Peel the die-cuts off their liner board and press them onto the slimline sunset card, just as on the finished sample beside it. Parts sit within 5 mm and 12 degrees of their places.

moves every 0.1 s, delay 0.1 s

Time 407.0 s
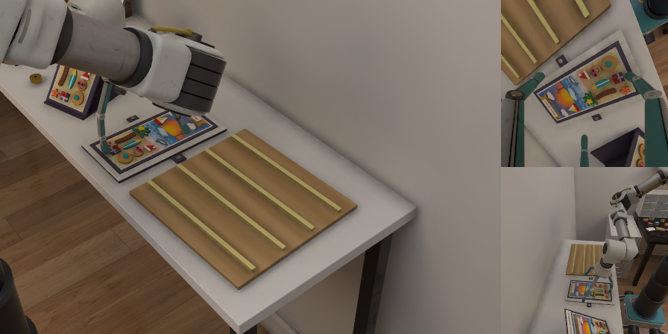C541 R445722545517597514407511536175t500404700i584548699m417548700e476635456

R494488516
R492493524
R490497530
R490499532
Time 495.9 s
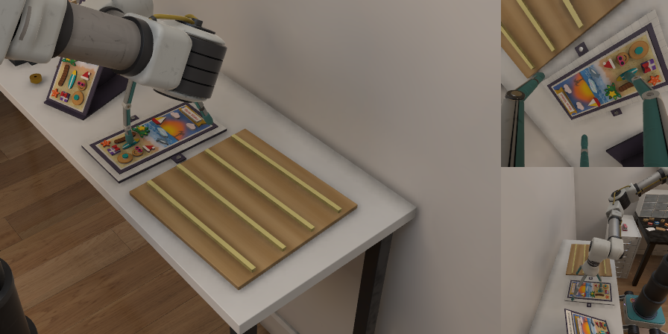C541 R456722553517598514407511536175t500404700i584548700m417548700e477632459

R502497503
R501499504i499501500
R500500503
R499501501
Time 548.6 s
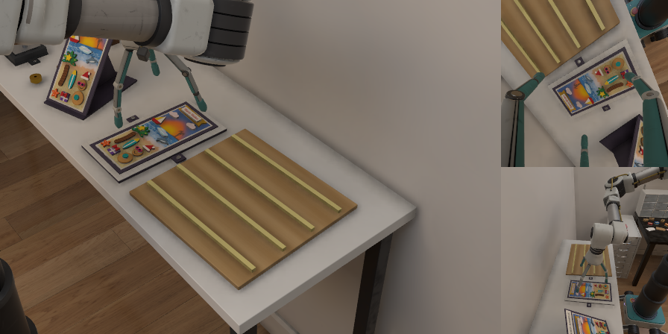C541 R455711548513599510407509536175t500404700i584548700m417548700e484620461

R502520514504500496500
R501515508
R500514504
R500512502
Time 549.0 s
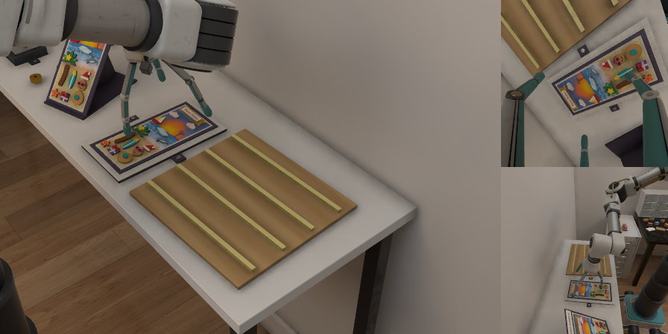C541 R456718553517598514407511536175t500404700i584548700m417548700e480623463

R499509501e498502501
R499506500
R499504500
hold
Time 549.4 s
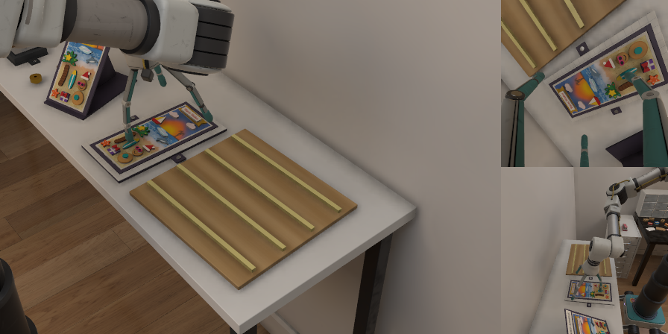C541 R456722553517598514407511536175t500404700i584548700m417548700e480624463

hold
R498500500
hold
hold
R499500500
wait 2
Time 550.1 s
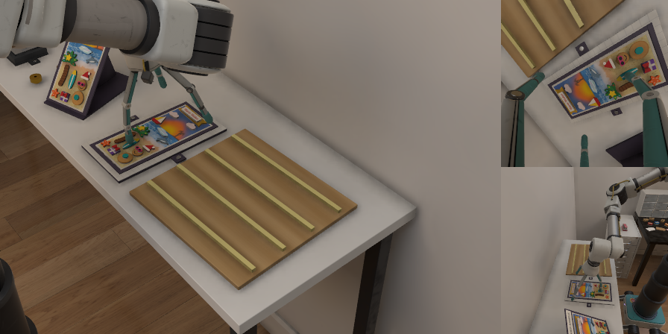C541 R456722553517598514407511536175t500404700i584548700m417548700e480624463

hold
hold
hold
R499500500i499500499
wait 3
R498500500
Ri501500501
hold
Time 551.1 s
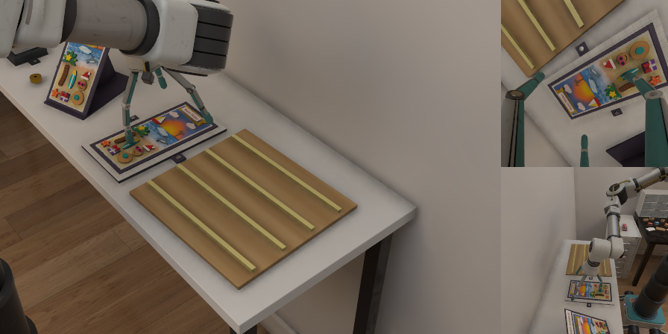C541 R456723553517598514407511536175t500404700i583548699m417548700e480624463

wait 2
R499500500
R499499500i501500499
R499497500
R499496500
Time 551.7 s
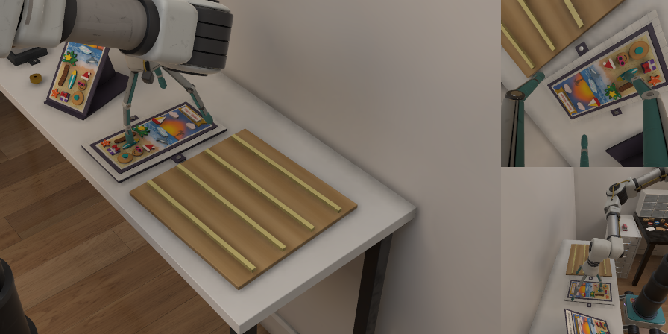C541 R456722553517598514407511536175t500404700i583548700m417548700e480624463

R501496502
R502497503
R502499503
R500500502
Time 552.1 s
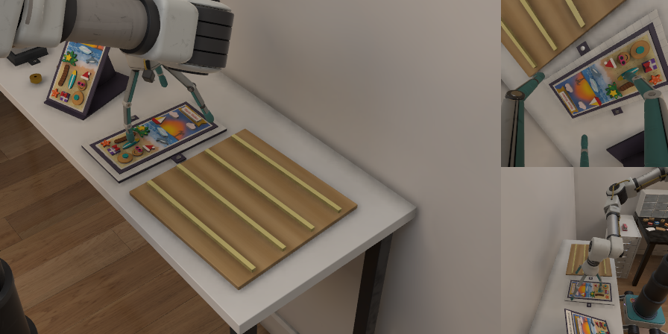C541 R457722554517598514407511536175t500404700i584548699m417548700e480624463

R499501501
hold
hold
hold
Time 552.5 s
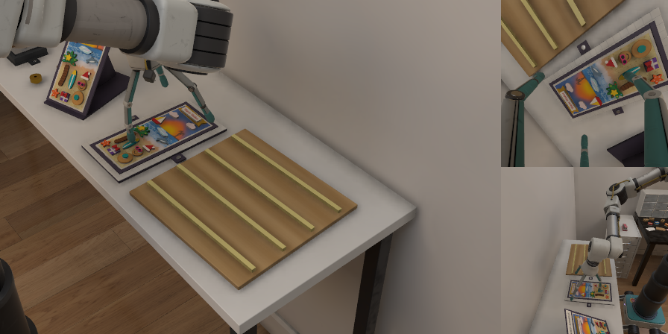C541 R457722554517598514407511536175t500404700i584548699m417548700e479624463

hold
R499500500
hold
hold
hold
hold
hold
R499500500
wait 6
R499500501
hold
Ri499500501
R498500500
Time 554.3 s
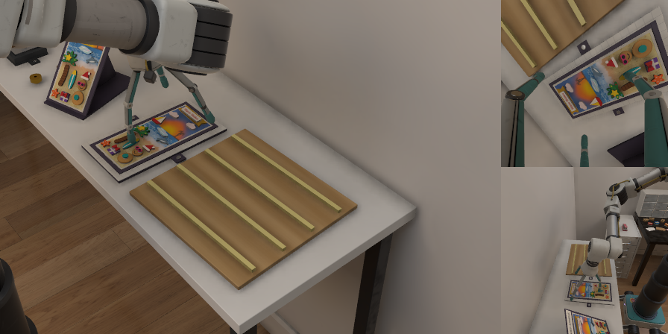C541 R457723554517598514407511536175t500404700i584548699m417548700e479624463

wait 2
R499499500i499501500
R499498500
R499497500
R498496500
R493495499
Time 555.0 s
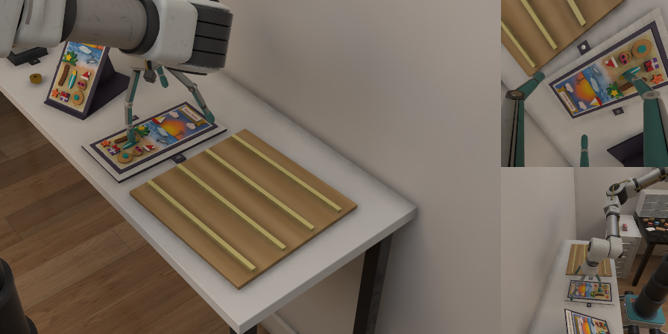C541 R457722554517598514407511536175t500404700i583549700m417548700e479624463

R488494499i501499500
R484495498
R483498498
R487502499
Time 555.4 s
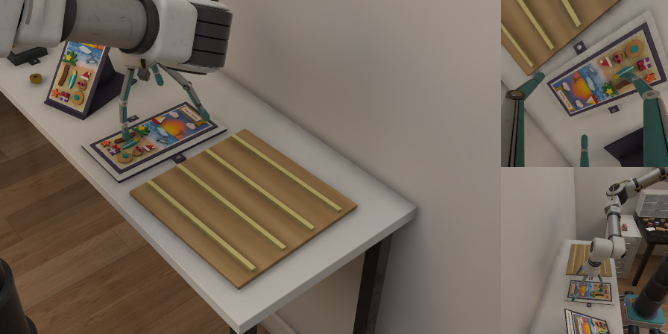C541 R453721553517598514407511536175t500404700i584548700m417548700e479624464

R492504499
R496505500
hold
R498502500
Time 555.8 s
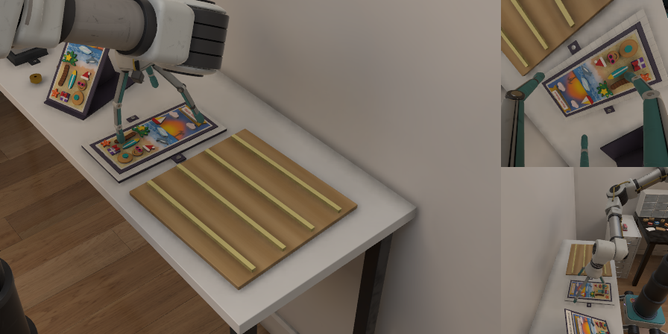C541 R452722553517598514407511536175t500404700i584548700m417548700e478625464

hold
R500500500
R501499500
R502499500
R502499500
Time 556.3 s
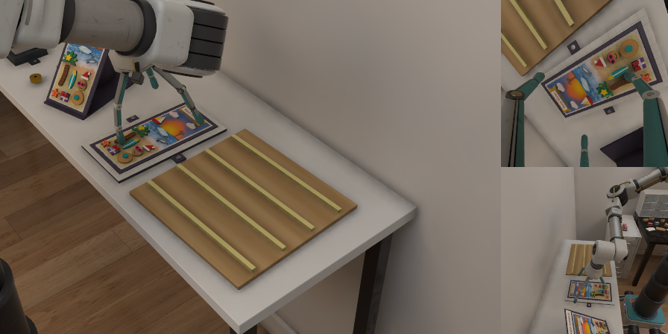C541 R452723553517598514407511536175t500404700i584548700m417548700e478625464

R502499500
hold
R501499500
hold
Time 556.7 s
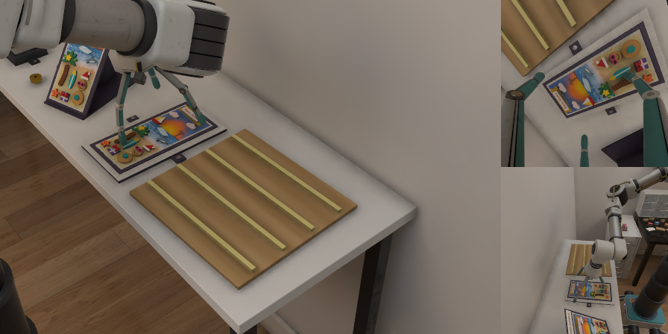C541 R453723553517598514407511536175t500404700i584548700m417548700e478625464

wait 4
R500499499
hold
hold
hold
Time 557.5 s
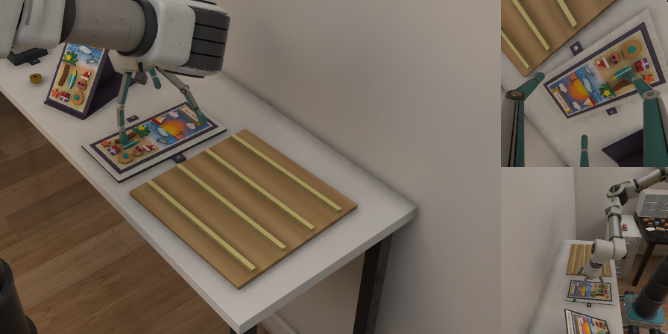C541 R453723553517598514407511536175t500404700i584548700m417548700e479625463

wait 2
R498500501
R497500501
R495499501
R495499501
R496497501
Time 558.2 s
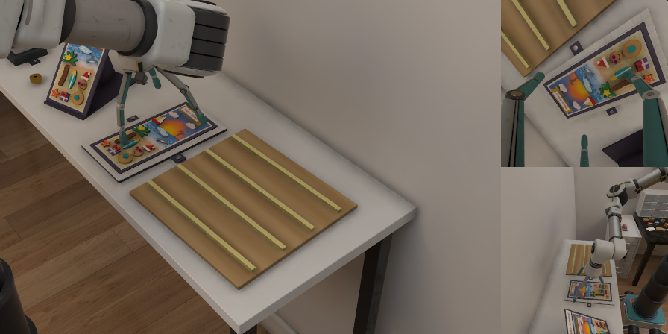C541 R453723553517598514407511536175t500404700i584548700m417548700e478625464

R497494501
R498487500
R499480500
R499478497
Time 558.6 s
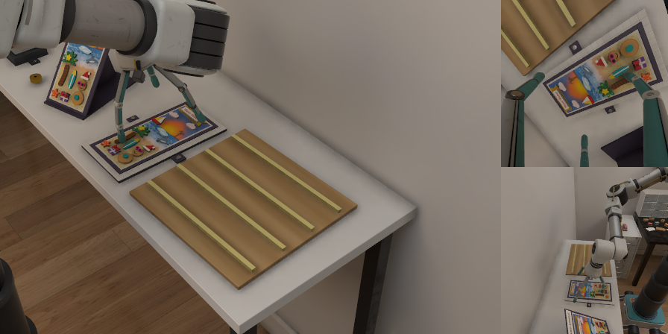C541 R452721553517598514407511536175t500404700i584548700m417548700e479624464

R498478492499500502500e511487497
R498473484497500504500
R497465477495500506500
R496458470493500508500
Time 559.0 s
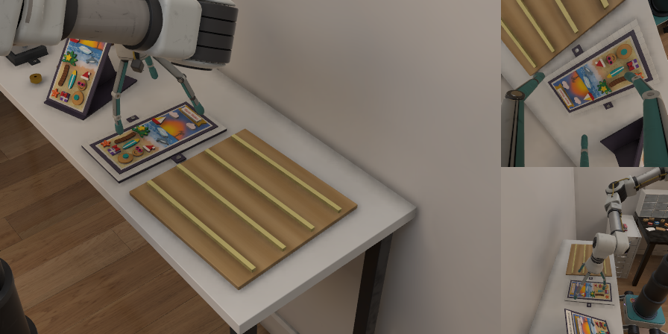C541 R452713550515598513407509536175t500404700i584548700m417548700e484619461

R496454468492500508500
R496453466492500509500
R496455468492500508500
R497463474494500507500
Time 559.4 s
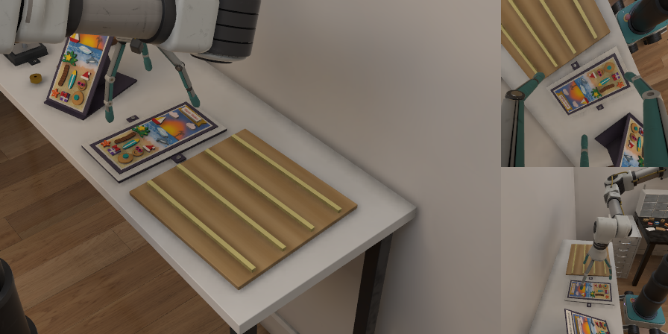C541 R450699539506600505407503535175t500404700i584548700m417548700e491613455

R497473482495500505500
R497484490
hold
hold
